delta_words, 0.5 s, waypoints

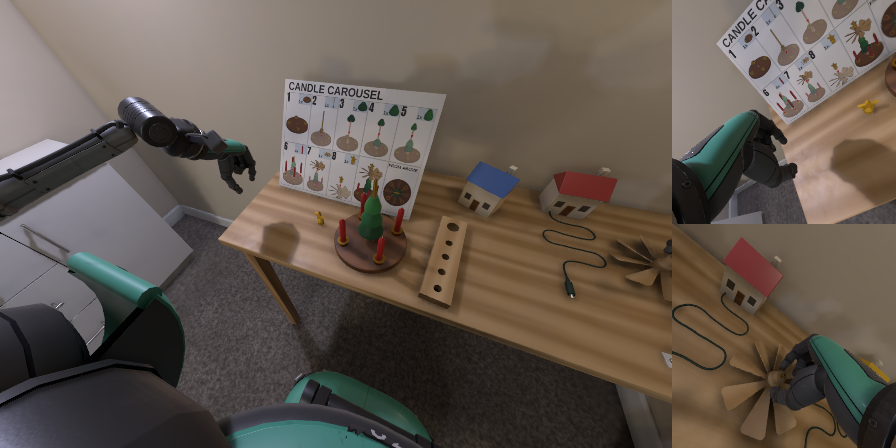R 661 424 235, 2 100 3, 38 -3 92, 20, tips 15 23 125, 15 71 126, 6 44 75, -10 41 66, -21 39 60. L -242 341 430, 0 100 0, -39 0 -92, 20, tips 15 -22 124, 15 -71 125, 7 -44 74, -10 -40 66, -21 -39 60. Base. Head 23 42. Camera 473, -4 76 64, 100 6 0

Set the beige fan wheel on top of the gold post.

R down 2 tipaway 0 close 9t500507500i500494500m500500499r499500500l500501500 L right 0 open 1t500500500i500501500m500500500r500500499l500500500 B500500500
